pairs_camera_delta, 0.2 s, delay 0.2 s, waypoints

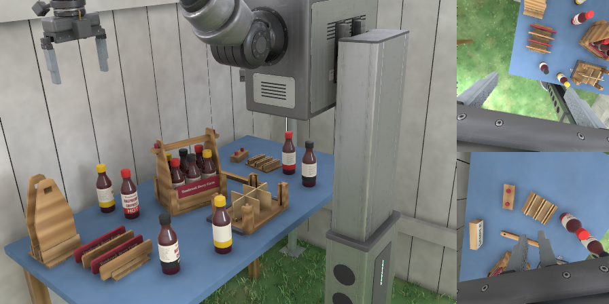R 106 -210 1744, 6 93 37, 99 -1 -14, 18. L -324 -176 977, 4 91 42, 64 -35 69, 110. Base. Camera 741, -5 -93 -37

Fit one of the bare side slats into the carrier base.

R: position x=+0 y=-1 z=+0 | L: position x=-8 y=+56 z=-31 rotation rx=+2.5 ry=+0.2 rz=+0.0 | base forward=+0 left=+0 turn_left=-0.1
